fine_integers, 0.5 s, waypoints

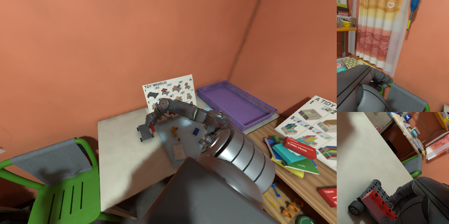R 506 -359 834, 18 -3 -98, 40 91 5, 11, tips 13 28 105, 20 52 105, 5 51 105, -8 35 47, -18 35 43. L 428 344 1199, 35 -72 -60, -90 -43 -1, 81, tips 13 10 103, 18 -89 104, 3 -89 105, -11 -90 102, -24 -88 86. Base. Head -50 44. Camera 106 -63 1427, 47 -55 -69, -76 -65 0
50595,-35933,83434,6137,28911,108,1108,1312,2815,10470,2000,5234,10511,511,5131,10540,-804,3544,4693,-1832,3502,4275,42781,34425,119874,20715,-13102,10488,8060,1265,1029,10332,1775,-8899,10427,333,-8948,10526,-1056,-9013,10209,-2365,-8786,8575,0,0,0,-8681,7607

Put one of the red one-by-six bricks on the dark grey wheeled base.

51861,-33650,81144,5734,29574,348,0,1357,4110,10067,1865,4691,10297,490,4445,10284,-810,3558,4675,-1808,3503,4273,42703,34451,119891,20702,-13110,10495,8060,1264,1029,10332,1775,-8898,10428,333,-8947,10526,-1057,-9014,10208,-2365,-8785,8576,5,13,4,-8675,7607
